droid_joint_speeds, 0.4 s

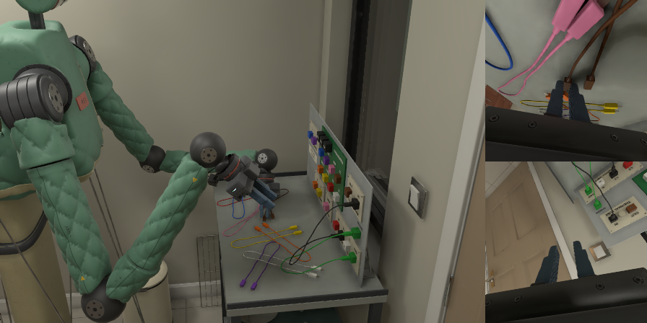R joints 12 19 11 135 17 -101 26, 666 -400 367, 72 -7 -69, 29 93 21, 24. L joints 21 19 -27 91 58 -91 -71, 721 80 20, -11 -54 -84, 98 -20 0, 10. Torso joints 914. Base. Camera 501 -1434 983, 8 90 -44, 99 -10 -2

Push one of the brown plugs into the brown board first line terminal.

[0.01, 0.00, 0.00, 0.00, 0.00, -0.01, 0.00, 0.78, 0.05, 0.00, 0.05, 0.16, 0.04, -0.16, 0.13, 1.00, -0.003, 0.000, 0.000, 0.000]
